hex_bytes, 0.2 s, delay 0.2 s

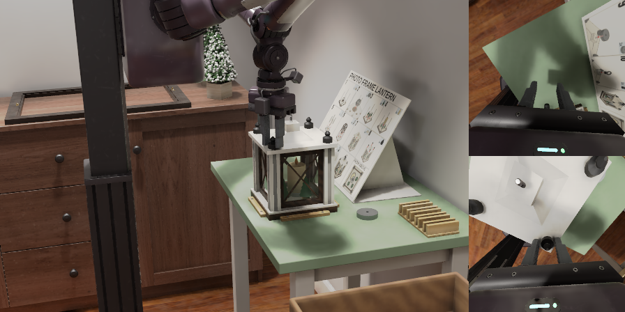R 74 483 1583, 0 100 0, 73 -1 -68, 31. L 83 549 1935, 0 100 0, 97 0 -26, 38. Base. Camera 682, -1 31 95, 100 4 0

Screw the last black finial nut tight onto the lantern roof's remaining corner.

7F37FF8087FF80D314B83800800800800800800A7D800800800
